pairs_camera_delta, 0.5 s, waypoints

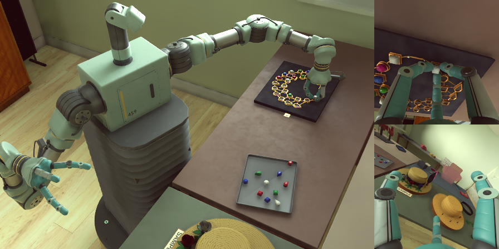R -334 173 1207, 90 31 -31, -44 59 -68, 142, tips 0 -82 147, 71 41 147, -71 41 147. L 551 -121 1827, 6 73 68, 22 65 -73, 17, tips 0 17 146, 14 -8 145, -15 -7 146. Base. Camera 1222, -6 -73 -68

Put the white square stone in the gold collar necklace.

R: position x=+0 y=+0 z=+0 rotation rx=+0.0 ry=+0.0 rz=+0.0 | L: position x=+0 y=-2 z=-2 rotation rx=+0.0 ry=-0.1 rz=+0.1 grip=+6 thumb thumb_x=+0 thumb_y=+2 thumb_z=+0 index index_x=+3 index_y=-2 index_z=+1 middle middle_x=-2 middle_y=-2 middle_z=+0 | base forward=+0 left=+0 turn_left=+0.0
